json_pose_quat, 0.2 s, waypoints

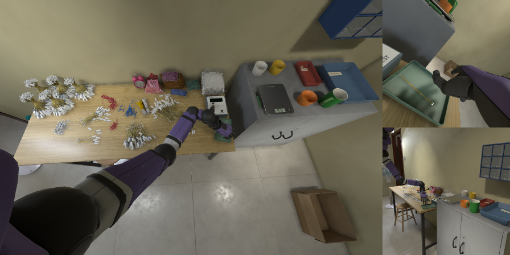R 431 307 61, 4 -5 -100, 96 -27 5, 30, tips 65 68 98, 19 122 107, 2 104 123, -14 77 118, -25 54 97. Base. Camera 204 56 843, 3 36 -93, 100 -8 0
{"arm": {"position": [0.431, 0.307, 0.061], "rotation": [0.029, 0.797, 0.603, 0.000], "gripper": 0.030, "thumb": [0.065, 0.068, 0.098], "index": [0.019, 0.122, 0.107], "middle": [0.002, 0.104, 0.123], "ring": [-0.014, 0.077, 0.118], "little": [-0.025, 0.054, 0.097]}, "base": [0.000, 0.000, 0.000]}

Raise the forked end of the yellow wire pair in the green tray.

{"arm": {"gripper": 0.024, "thumb": [0.058, 0.103, 0.073], "index": [0.026, 0.137, 0.096], "middle": [0.005, 0.147, 0.100], "ring": [-0.017, 0.140, 0.095], "little": [-0.040, 0.116, 0.086]}}
